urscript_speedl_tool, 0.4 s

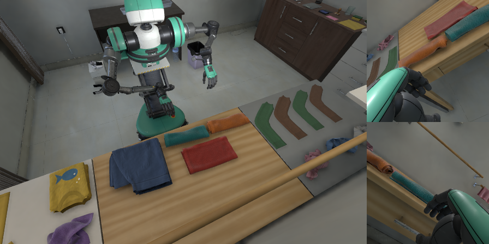R -73 929 785, 30 74 -60, 30 -67 -68, 42, tips 15 19 124, 21 75 126, 4 76 125, -13 76 122, -28 78 109. L 171 816 957, -8 100 -4, -44 0 90, 46, tips 15 -16 125, 21 -77 125, 4 -77 125, -13 -77 121, -27 -80 109. Base. Camera 1738, 1 80 61, 100 -1 0

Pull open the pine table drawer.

speedl(in_tool([-0.042, -0.011, 0.122, -0.59, -0.04, -0.01]), a=5) # right
rq_move(144) # right
set_thumb([0.000, 0.000, 0.000]) # right
set_index([0.000, 0.000, 0.000]) # right
set_middle([0.000, 0.000, 0.000]) # right
set_ring([0.000, 0.000, 0.000]) # right
set_little([0.000, 0.000, 0.000]) # right
speedl(in_tool([0.000, 0.000, 0.000, 0.00, 0.00, 0.00]), a=5) # left
rq_move(132) # left
set_thumb([0.000, 0.000, 0.000]) # left
set_index([0.000, 0.000, 0.000]) # left
set_middle([0.000, 0.000, 0.000]) # left
set_ring([0.000, 0.000, 0.000]) # left
set_little([0.000, 0.000, 0.000]) # left
set_base([0.000, 0.000, 0.000])
